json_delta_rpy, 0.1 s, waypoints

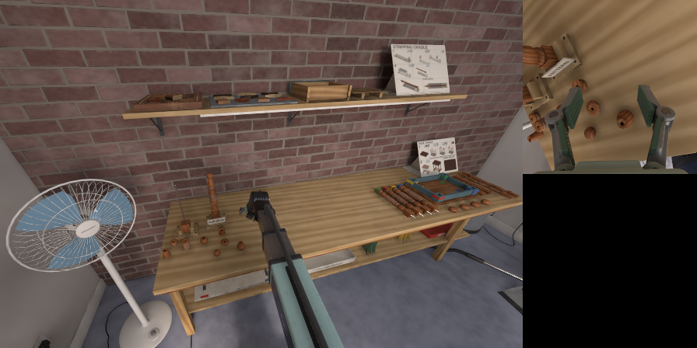R 814 14 154, 51 14 -85, -41 -83 -38, 70. Base. Camera 42 147 872, 83 -22 -51, -26 -97 0

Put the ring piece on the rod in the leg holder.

{"arm": {"position": {"x": -9.8, "y": 39.8, "z": -12.5}, "rotation": {"roll": -6.8, "pitch": -1.8, "yaw": 9.9}}, "base": {"forward": -0.5, "left": 0.0, "turn_left": 0.0}}
